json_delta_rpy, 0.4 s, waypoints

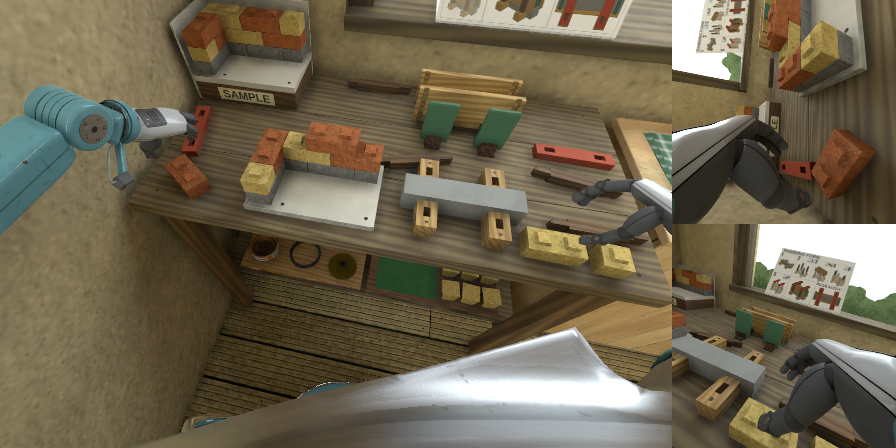R 311 -501 113, 32 38 -87, 89 -43 14, 63, tips 15 8 125, 21 86 125, 4 86 125. L 665 203 113, 47 27 -84, -50 87 0, 64, tips 16 -7 125, 21 -86 125, 4 -87 126. Base. Camera 128 -15 547, 52 -12 -84, -23 -97 0

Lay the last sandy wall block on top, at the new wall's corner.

{"right": {"position": {"x": 1.2, "y": -0.6, "z": -0.7}, "rotation": {"roll": 0.1, "pitch": 0.1, "yaw": 0.0}, "thumb": {"thumb_x": 0.0, "thumb_y": -0.3, "thumb_z": 0.3}, "index": {"index_x": 0.0, "index_y": -0.2, "index_z": 0.0}, "middle": {"middle_x": 0.1, "middle_y": 0.7, "middle_z": 0.0}}, "left": {"position": {"x": 1.4, "y": -1.0, "z": -0.7}, "rotation": {"roll": 0.1, "pitch": 0.1, "yaw": 0.0}, "thumb": {"thumb_x": 0.1, "thumb_y": 0.7, "thumb_z": 0.0}, "index": {"index_x": 0.0, "index_y": -0.4, "index_z": 0.0}, "middle": {"middle_x": 0.0, "middle_y": 0.2, "middle_z": 0.0}}, "base": {"forward": -7.0, "left": 5.2, "turn_left": 0.1}}
